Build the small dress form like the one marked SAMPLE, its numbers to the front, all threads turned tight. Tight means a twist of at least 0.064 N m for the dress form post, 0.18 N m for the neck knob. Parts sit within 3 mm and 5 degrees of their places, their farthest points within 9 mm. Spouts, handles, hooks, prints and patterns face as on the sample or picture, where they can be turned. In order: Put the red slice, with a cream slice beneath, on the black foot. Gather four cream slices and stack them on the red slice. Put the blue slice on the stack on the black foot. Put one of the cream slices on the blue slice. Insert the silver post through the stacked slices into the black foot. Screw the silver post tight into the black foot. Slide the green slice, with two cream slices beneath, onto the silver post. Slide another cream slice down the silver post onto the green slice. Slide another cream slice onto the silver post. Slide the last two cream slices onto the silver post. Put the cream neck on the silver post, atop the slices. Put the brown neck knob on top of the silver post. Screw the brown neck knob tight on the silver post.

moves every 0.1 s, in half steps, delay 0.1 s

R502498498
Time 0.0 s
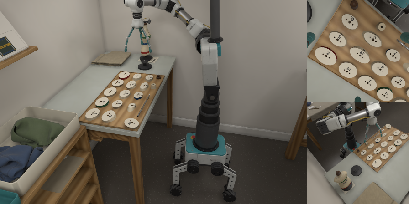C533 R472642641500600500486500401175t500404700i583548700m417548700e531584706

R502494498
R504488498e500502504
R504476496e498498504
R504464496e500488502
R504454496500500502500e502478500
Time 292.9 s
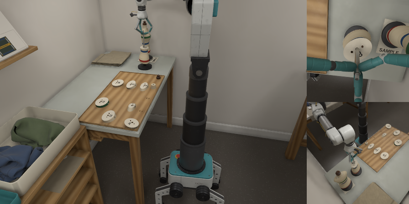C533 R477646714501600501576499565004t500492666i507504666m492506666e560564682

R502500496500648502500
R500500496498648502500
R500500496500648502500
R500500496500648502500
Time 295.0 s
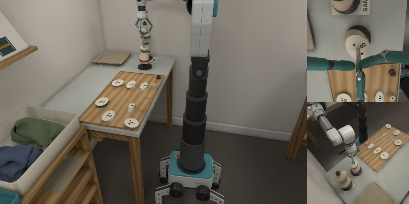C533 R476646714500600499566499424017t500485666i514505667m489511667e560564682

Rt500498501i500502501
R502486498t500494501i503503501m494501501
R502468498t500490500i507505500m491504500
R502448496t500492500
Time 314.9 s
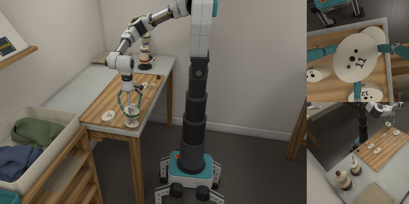C533 R462692521500600500417500444084t500450699i542523699m459523699e475599605

R498522472
R499516488
R500512496e506512502
R502510498e506512502
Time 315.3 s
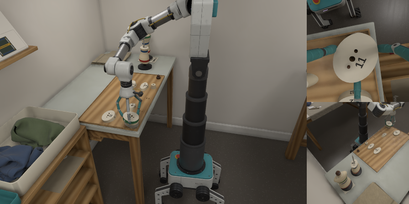C533 R462695516500600500417500444084t500450699i542523699m459523699e475601601

R502510498
R502510498m520482496
hold
R502504498
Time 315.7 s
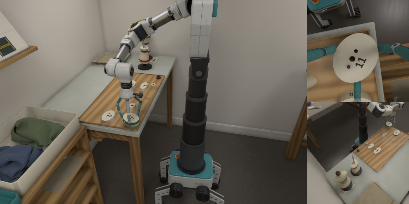C533 R462697516500600500417500444084t500450699i542523699m459522699e476602601

R502500498
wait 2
R502506498t500530495i471478493m529478493
R502512498t500531495i469477492m531477492
R502518498
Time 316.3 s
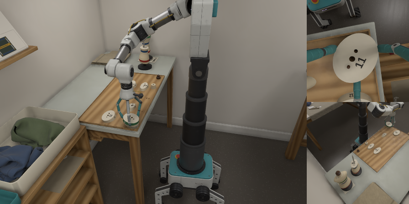C533 R462698516500600500417499444084t500450699i542523699m459522699e476603601

R502520500
R502516500
hold
R502514500500500500500
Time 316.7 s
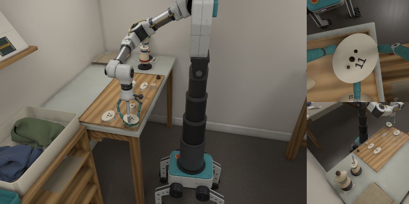C533 R462699516500600499417499444083t500450699i542523699m459522699e476603601

hold
R502514500
hold
R502508500t500528496i473478494m528479494
R502498500t500527496i475479494m526480494
R502482500t500525497i476480495m524481495
R502462500t500524497i477481495m523482495
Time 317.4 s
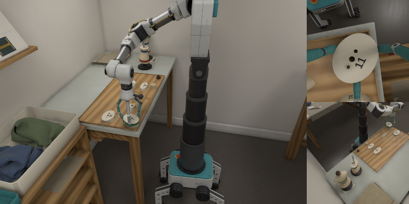C533 R462699516500600499417499444083t500450699i542522699m459522699e476603601

R503438510500506500500i478481495m522482495
R504422528500518500500t500523497i479481495m521483495
R505424552500530500500
R505434570500540500500i479482496m521483496
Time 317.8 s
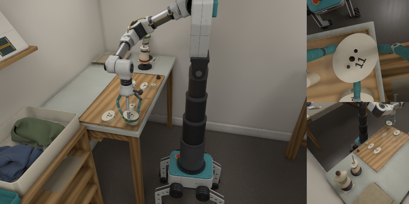C533 R462690518499600499414499449084t500449699i542522699m459522699e475598607

R505446580500546500500m520483496e520484585
R506454584502548500500i480482496
R506456584502548500500t500523498m520484496
R506458586502548500500
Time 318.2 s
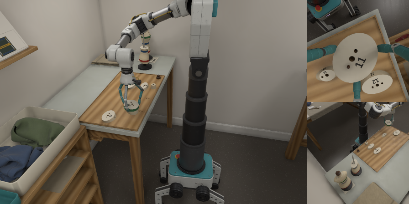C533 R463681532499600499404499472084t500449699i542522699m459522699e478595621

R506458586500550500500
R506458586500550500500
R506458584500550500500
R506458584500550498500
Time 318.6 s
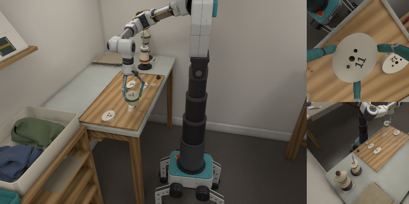C533 R463674546499600499400499500084t500449699i543522699m459522699e484592634

R506458584502550498500
R506458586502550500500
R506458586502548500500
R506458584500548500500
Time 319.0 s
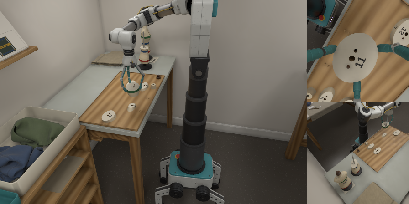C533 R464668560499600500404499528084t500449699i543522699m459522699e491588646

R506458586500550500500
R506458586500550500500
R506458586500550500500t500523497i480483496m519483496
R506458584502550500500
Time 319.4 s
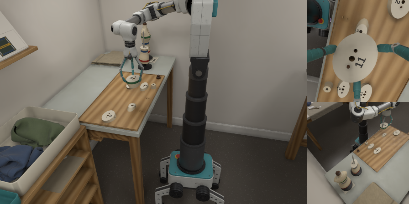C533 R464662575499600500415499553084t500449699i543522699m459522699e501583658

R506458584502550500500
R506458584500548500500
R506458584500548500500
R506458584500550500500
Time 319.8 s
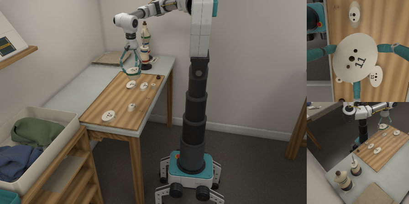C533 R465655589499600500434499575084t500449699i542522699m459521699e512579667

R506458584502550500500
R506456584502550498500
R506456586502550500500
R506456586500550500500
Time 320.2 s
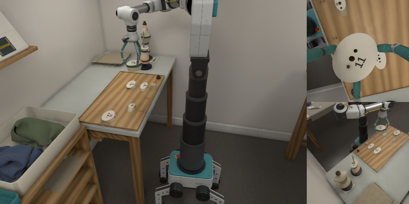C533 R465649604499600501457499590084t500449699i542522699m459521699e522574673

R506458586500548500500
R506458584500548500500
R504456584502550500500
R506456584502550500500
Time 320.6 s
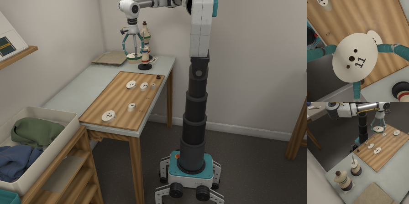C533 R466642618499600500484499599084t500449699i542522699m459521699e533569678

R506456584502550500500
R506458586500550500500
R506458586500550500500
R506458586500548500500
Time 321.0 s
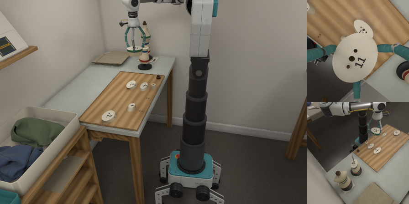C533 R466636632500600501512499599084t500449699i542522699m459521699e542565680

R506456584500548500500
R506456584502550500500
R506456584502550502500
R506458584502550500500
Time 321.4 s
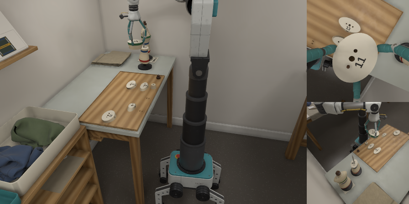C533 R467629647500600501539499592084t500449699i542522699m459521699e549562682

R506456584500550500500
R506456584500550500500
R506458584500550500500
R506460584502548500500
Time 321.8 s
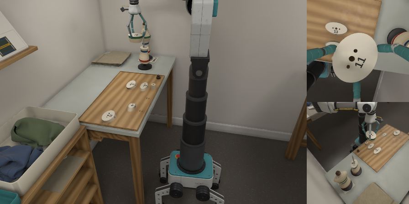C533 R468623661500600501564499577084t500449699i542522699m459521699e554560682

R506464584502548502500
R506474584502550500500
R506484584502550500500
R506492584500550500500
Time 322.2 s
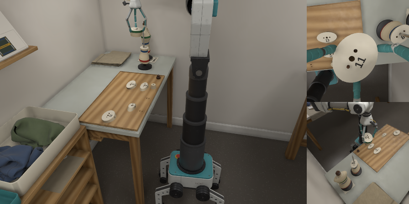C533 R468618675500600501582499557084t500449699i542522699m459521699e556559682

R505498580500546500500
R507504570502540502500
R505504550502530502500
R504502528
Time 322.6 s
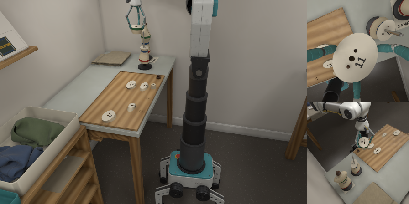C533 R469618688501600501594499534084t500449699i542522699m459521699e557558682

hold
hold
hold
hold
